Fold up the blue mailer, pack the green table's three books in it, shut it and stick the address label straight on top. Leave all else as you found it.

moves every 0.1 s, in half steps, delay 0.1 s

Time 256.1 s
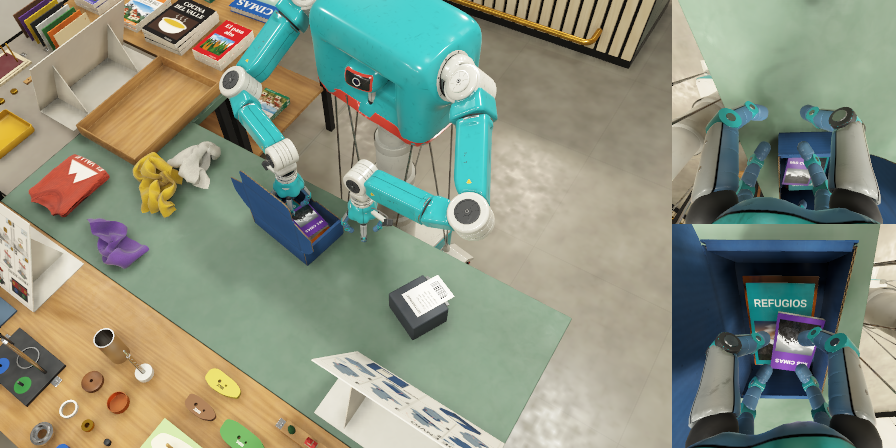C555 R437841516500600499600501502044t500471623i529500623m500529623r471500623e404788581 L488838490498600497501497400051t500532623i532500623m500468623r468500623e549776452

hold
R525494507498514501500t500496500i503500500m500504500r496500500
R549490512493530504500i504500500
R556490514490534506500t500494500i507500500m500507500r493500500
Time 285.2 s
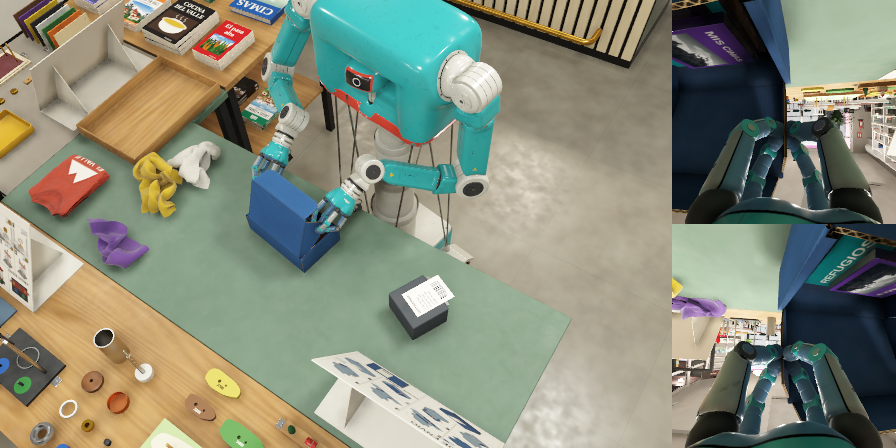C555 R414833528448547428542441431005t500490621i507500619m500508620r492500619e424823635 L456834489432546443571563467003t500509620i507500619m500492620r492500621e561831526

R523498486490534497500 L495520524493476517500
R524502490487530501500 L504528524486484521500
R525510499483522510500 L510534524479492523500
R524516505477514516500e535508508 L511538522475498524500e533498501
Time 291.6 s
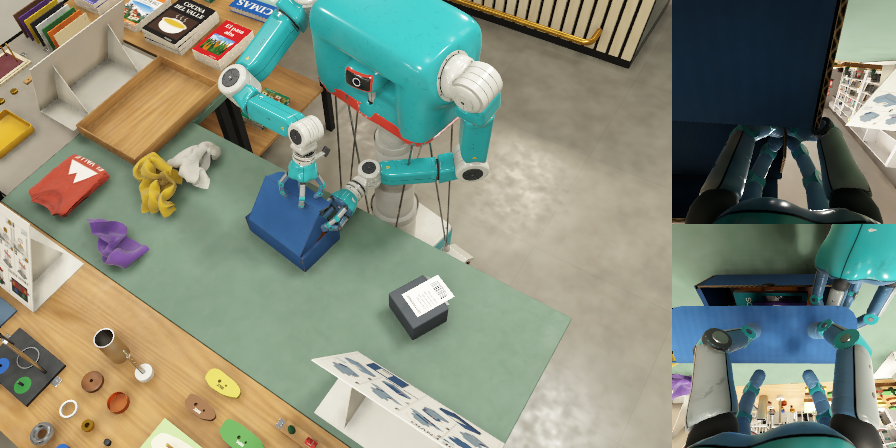C555 R446825510482596480507481402069t500459623i542500623m500541623r459500624e406781574 L458843497435508424552577463003t500509620i507500619m500493620r492500621e564830537

Lt500485490i480499485m500523482r524499482
Lt500493496i490500494m500512493r512500493
Lt500501500i501500500m500499500r499500500
Lt500502500i502500500m500498500r498500500
Lt500503500i503500500m500497500r497500500
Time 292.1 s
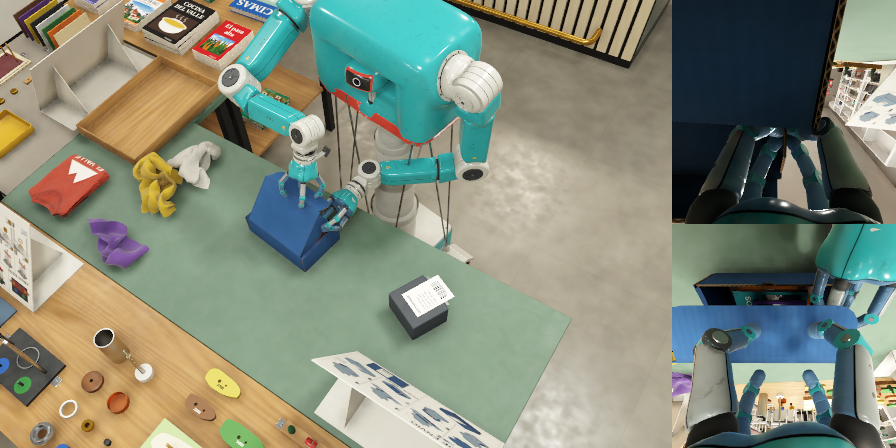C555 R446825510482596479507480402069t500459623i542500623m500541623r459500624e406781574 L458843497436508424553577464006t500510621i507500619m500491621r491500621e564830537

Lt500503500i503500500m500497500r497500500
Lm500498500
Lm500498500r498500500
Lr499500500
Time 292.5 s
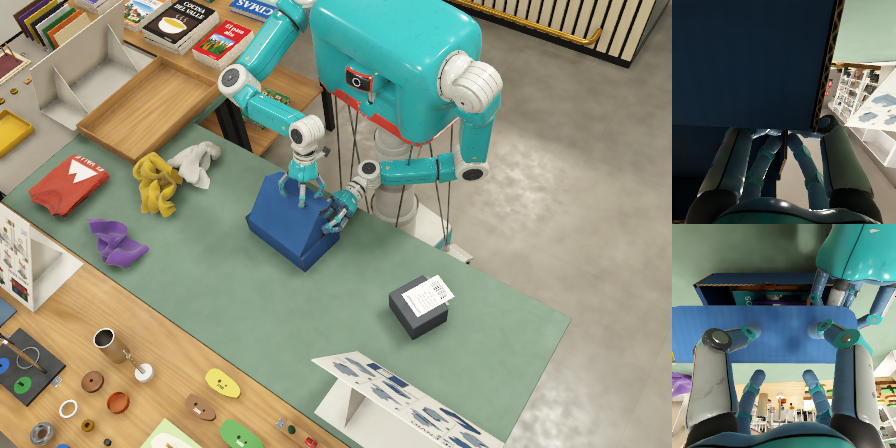C555 R446825510482596479507480402069t500459623i542500623m500541623r459500624e406781574 L458844496436508424553577464011t500514621i510500619m500489620r488500621e564830537

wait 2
Lt500500499m500498500
R498502499
Lm500498501
hold
Ri501500501
hold
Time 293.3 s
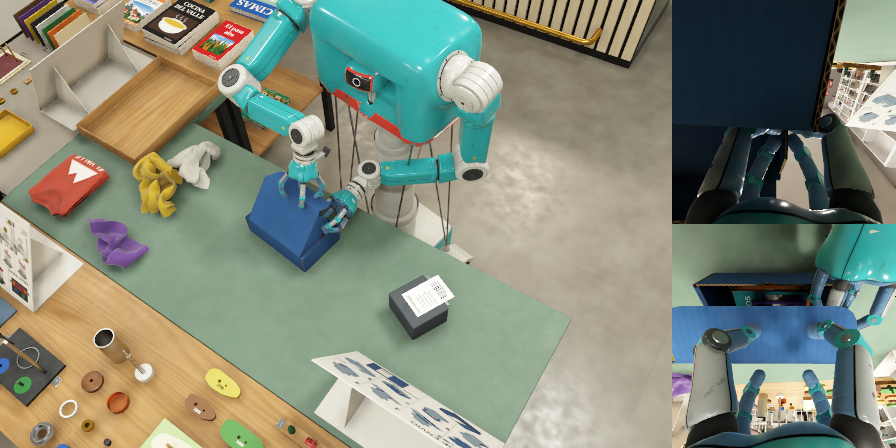C555 R446825510482596479507480402069t500459623i541500623m500541623r459500624e406781574 L458843496436508424553577464013t500514620i511500619m500488621r487500621e564830537

Lt500499500
hold
Lt500504501i505500501m500492501r494500501
Ri502500501 Lt500507502i508500502m500489502r493500501
Lt500510503i509500503m500487503r493500502
Li507500503m500488503r495500502
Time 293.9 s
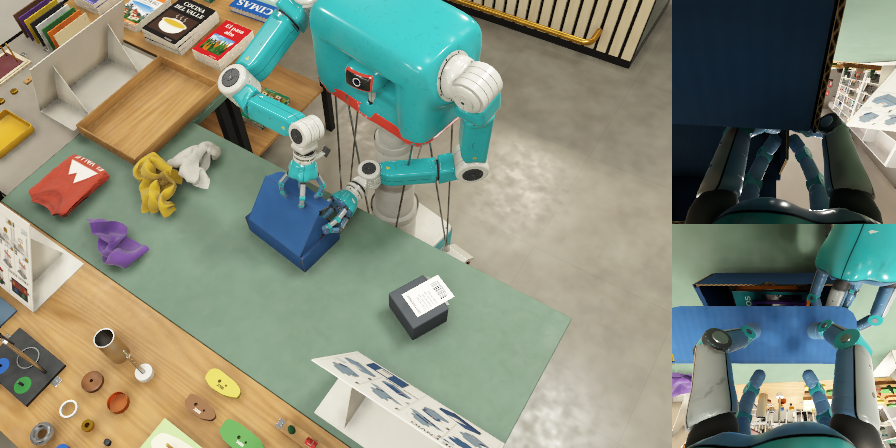C555 R446825510482596479507480402069t500459623i541500623m500541623r459500624e406781574 L458844496436508424553577464019t500517621i514500620m500484621r484500621e564830537

Lt500502501i505500502m500490502
Lm500492501
Lr498500500
Ri503500501 Lr499500500
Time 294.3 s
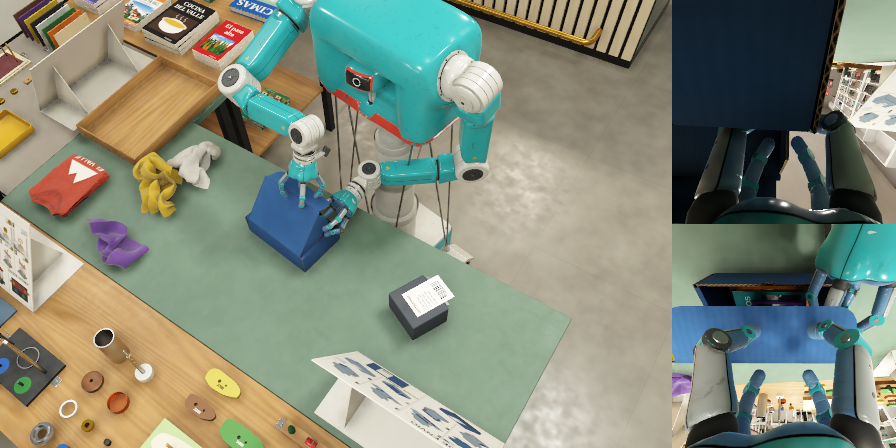C555 R446825510483596479507480402069t500459623i541500623m500541623r459500624e405781574 L458844496436508424553577464035t500523623i521500623m500475624r479500623e564830537

Lm500498500
L505496504t500501500i502500500r499500500
L529492514506502493500m500499500
L557488520510504486500t500504500i504500500m500497500r496500500
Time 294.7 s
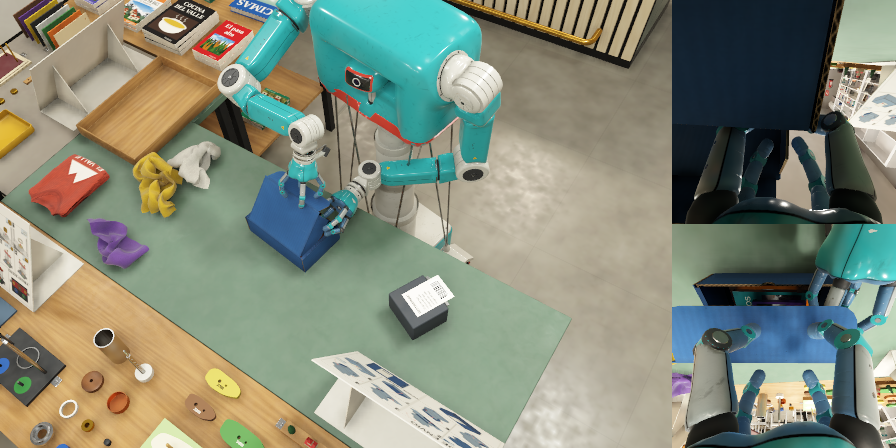C555 R446825510483596479507480402069t500459623i542500623m500541623r459500624e405781574 L459844497435509424553577464036t500522623i522500623m500473624r478500623e564830537

Ri502500502 L567484498516506480500t500503500m500497500
L561484469520510474500t500504500i505500500m500494500r495500500e562488494
Rt500499500 L547484451520512472500t500503500m500496499e548494455
L531492455521514470500t500504500i504500500m500496499r496500500e530498431
